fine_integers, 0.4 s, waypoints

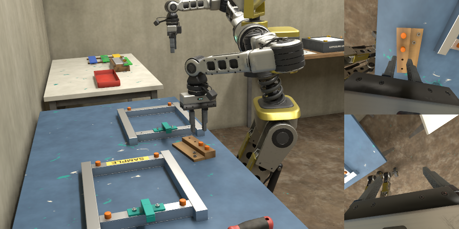R 403 -405 228, 0 0 -100, 0 -100 0, 110. L 260 389 81, 0 0 -100, 94 33 0, 28. Base. Camera 221 1638 533, 10 -95 -31, -100 -9 -5
40280,-40467,22818,-31412,19,-10,11000,26040,38882,8052,18159,25589,-49,2833,0,0,0

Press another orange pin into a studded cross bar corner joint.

40291,-40466,22784,-31419,19,-4,11000,25425,40698,8054,18214,25604,-13,2833,-14,1,2
